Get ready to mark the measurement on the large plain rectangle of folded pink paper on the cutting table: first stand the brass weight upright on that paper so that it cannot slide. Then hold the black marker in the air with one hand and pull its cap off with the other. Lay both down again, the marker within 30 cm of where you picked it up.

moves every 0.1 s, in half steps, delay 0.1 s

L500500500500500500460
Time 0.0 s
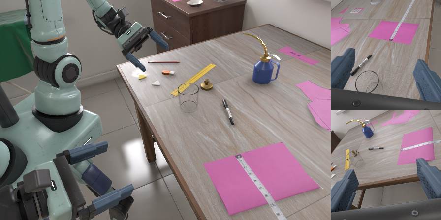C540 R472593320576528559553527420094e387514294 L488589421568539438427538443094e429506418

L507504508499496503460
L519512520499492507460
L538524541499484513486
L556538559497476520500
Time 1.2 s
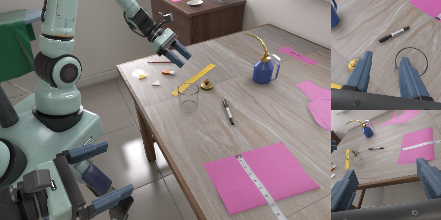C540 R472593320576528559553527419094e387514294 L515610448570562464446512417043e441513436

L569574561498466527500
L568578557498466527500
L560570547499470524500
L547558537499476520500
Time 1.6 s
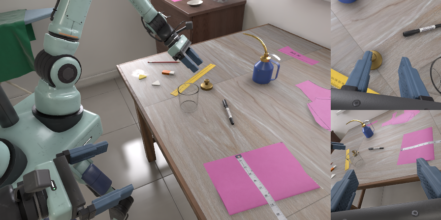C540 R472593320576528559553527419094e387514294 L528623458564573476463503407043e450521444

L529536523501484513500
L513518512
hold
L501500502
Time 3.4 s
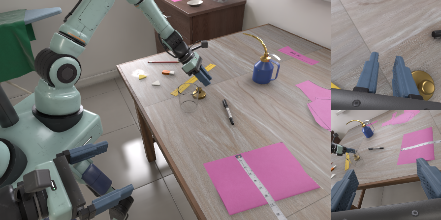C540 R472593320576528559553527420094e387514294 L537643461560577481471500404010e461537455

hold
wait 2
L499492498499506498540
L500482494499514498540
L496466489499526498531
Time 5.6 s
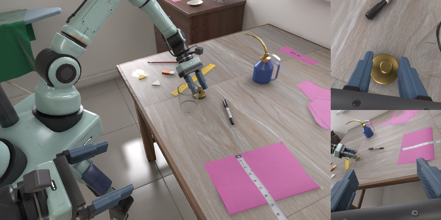C540 R472593320576528559553527419094e387514294 L527643445537575446418500443040e464540455

hold
hold
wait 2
L510480498
L526458494
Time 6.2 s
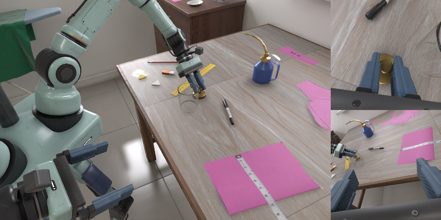C540 R472593320576528559553527420094e387514294 L527643445537575446418500443021e464540455

L555438476
L577434456
L596442432
L596454417
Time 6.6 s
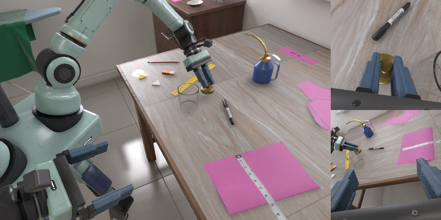C540 R472593320576528559553527419094e387514294 L537633441537576446417500443021e465537451

L590470402
L579480391
L572490383
L563496378
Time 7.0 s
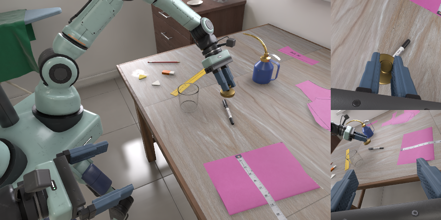C540 R472593320576528559553527419094e387514294 L552628423537576446417500444021e471538444

L555502375
L548506371499500498500
L541510370
L535516367
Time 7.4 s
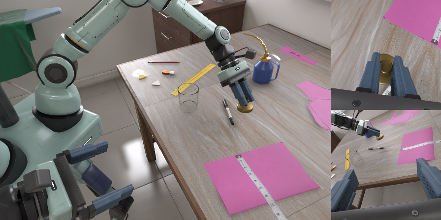C540 R472593320576528559553527419094e387514294 L562629401537576446417500444021e477541435

L531520367
L525526367
L521530373
L515534382
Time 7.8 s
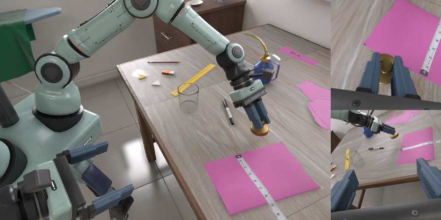C540 R472593320576528559553527419094e387514294 L567633377537576446417500444021e484546424

L511536399
L507536422
L503534449
L499530470
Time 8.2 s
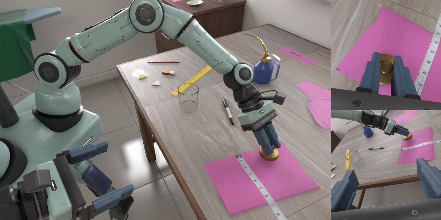C540 R472593320576528559553527419094e387514294 L569639360537576446417500444021e488552413

L500518489
L500508496
L500500500
hold
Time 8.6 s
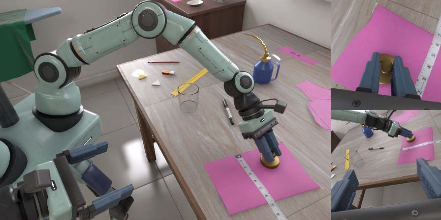C540 R472593320576528559553527419094e387514294 L569643357537575446417500444021e489555411

hold
L500500500500500500519
hold
hold
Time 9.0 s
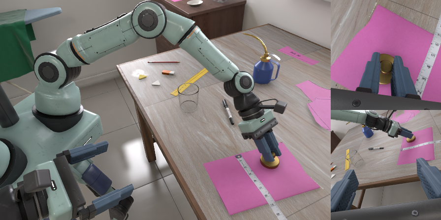C540 R472593320576528559553527420094e387514294 L569643357537576446417500444021e489555411

hold
hold
hold
hold
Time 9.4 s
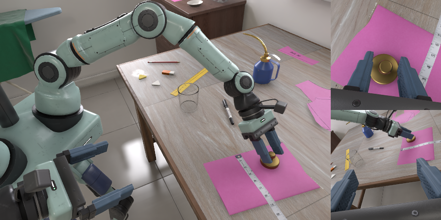C540 R472593320576528559553527420094e387514294 L569643357537575446417500444040e489555410

hold
L501496502
L498480505503504501500
L494460513504508500500
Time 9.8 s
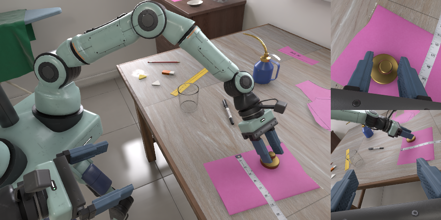C540 R472593320576528559553527420094e387514294 L569642358537576446417500444040e489555411

L481446540510520503500e482462520
L468448571513530506500
L457466603517536506500
L452486618517538506500
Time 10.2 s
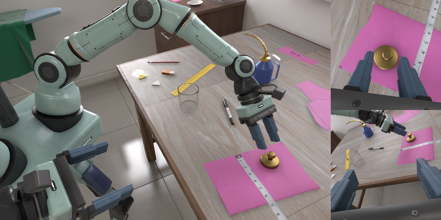C540 R472593320576528559553527420094e387514294 L565634365529579446411502455040e487550413

L449502626518538508500
L449508626518540508500
L449506626518540508500
L451502621517538506500
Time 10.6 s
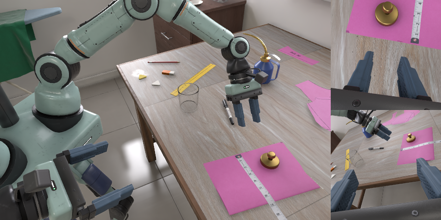C540 R472593320576528559553527420094e387514294 L556634387514586451403502477040e484546422

L459496602515532505500
L468494577512524504500
L483494543
hold
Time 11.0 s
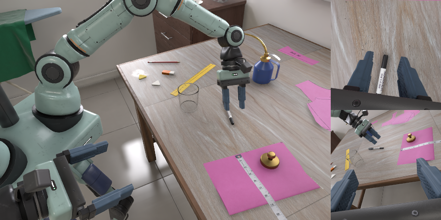C540 R472593320576528559553527420094e387514294 L550633405503590457400501495040e482545428

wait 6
L502500499
hold
hold
hold
L499518496
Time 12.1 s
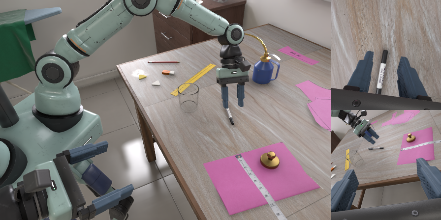C540 R472593320576528559553527420094e387514294 L550633406502590457400501496040e482545428

L500538494
L499562492
L500570494
L500564496
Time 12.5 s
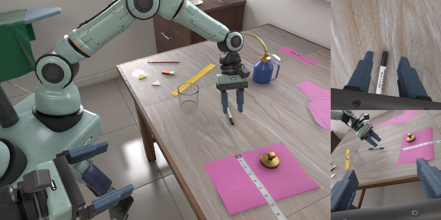C540 R472593320576528559553527420094e387514294 L549640405502590457400500496040e483548428

L499548498
L499526498500502500500
hold
L500502500
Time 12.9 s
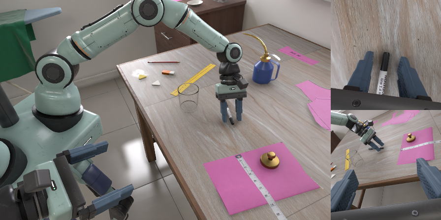C540 R472593320576528559553527419094e387514294 L549648404502590457400500497040e486553428

L500500500500500500460
hold
hold
hold
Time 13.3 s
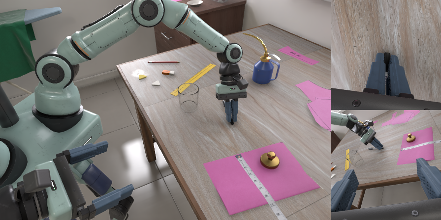C540 R472593320576528559553527420094e387514294 L549648404502590457400500497009e486553428

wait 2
R507502506501502502460 L500484496501498502500
R513504512500502504460 L499470492499494503500
R526508522501504508461 L501462487495484504500
R535512529501506513500 L500466483490472508500
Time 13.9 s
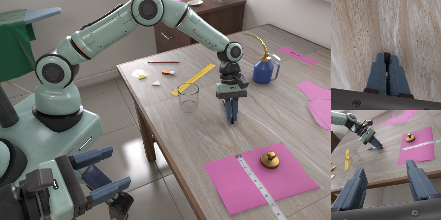C540 R473593321576529559552527419054e387514294 L549646404502590457400500496009e486552427

R545514538501508514500 L502472478489462511500
R552516544502510516500 L501474476488458513500
R555518547503510518500 L502478471487458512500
R555520547503510518500 L502480471487458512500
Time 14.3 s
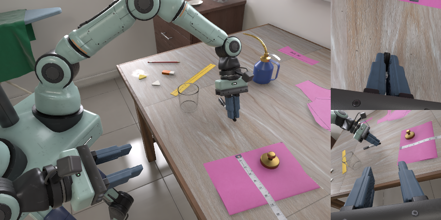C540 R481596327576534556546532417040e392515294 L549640400506588453403493476009e483547427

R554522549501510519500 L501480470487458512500
R552522550501510519500 L501482470488458513500
R552522550501510519500 L501482470487460512500
R550522549501510519500 L501484470489460511500
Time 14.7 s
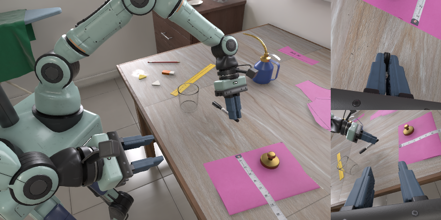C540 R491599335574542552537538415040e400517296 L550636395512585448413484453009e481543426

R550524551501510519500 L501484470489458511500
R549524552503512518500 L500484468488458513500
R549526552503512518500 L501486470488458513500
R549526552503510518500 L503486469487458512500
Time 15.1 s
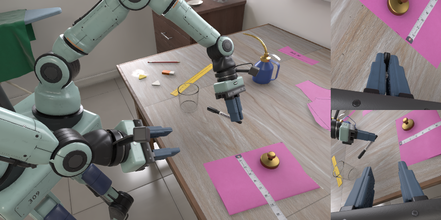C540 R500603344572550548527543414040e409519299 L550634389519582447429474434009e479540425

R547526552501510519500 L503486469487458512500
R547526552501510519500 L503486469487458512500
R545528553500510517500 L501484470487460512500
R545530553502510516500 L502486471489460511500
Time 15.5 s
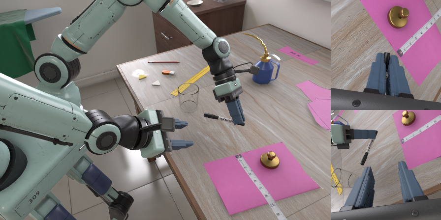C540 R508608353569558544516547413040e419522305 L550631384527580447451464421009e477536423

R543530554503510518500 L502484471489460511500
R540530553503510518500 L502486471490458513500
R537528550502510516500 L502484471488458513500
R533524545501508514500 L502484473487460512500
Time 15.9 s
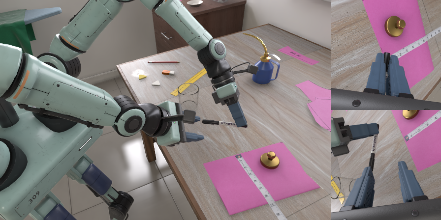C540 R516614363565564541506550413040e428527313 L550629379535579449474456414009e475533420

R524518533500506511500 L502484478490466508500
R518514523499506509500 L502488482492474507500
hold
R504504505 L500498496499492503500
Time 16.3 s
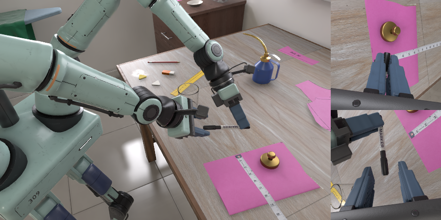C540 R521617370561569539498550414040e433530319 L550626374541578452496449414009e473530418

L500500500500498500500
hold
hold
R507508506
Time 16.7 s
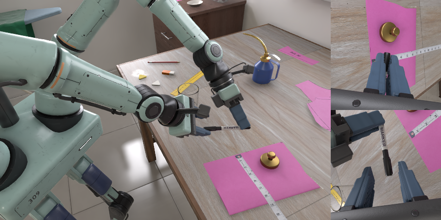C540 R522618370561569538497550414040e434530321 L550626374541578453499449414009e473530417

R514518509
R525530514
R530536516
R526534516
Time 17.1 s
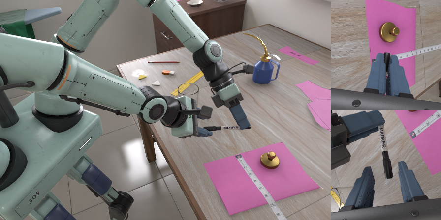C540 R524620371561569538497550413040e436533322 L550626374541578453499449414009e473530417

R520526513
R511514506
hold
hold
